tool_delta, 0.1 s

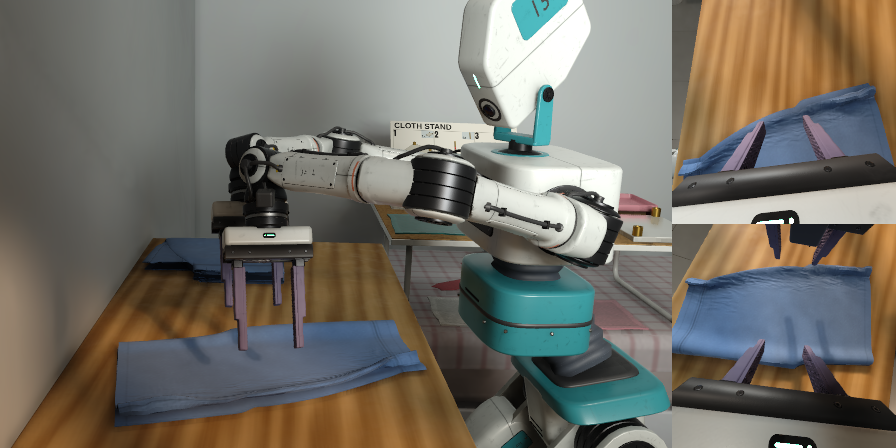R -123 428 1316, 10 90 -43, -97 0 -23, 70. L -78 427 1119, 9 91 -40, -98 0 -22, 70. Base. Camera 1288, 1 22 98, 100 -4 0

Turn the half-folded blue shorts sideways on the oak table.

R500501500500500500500 L499500500500500500500 B500500500
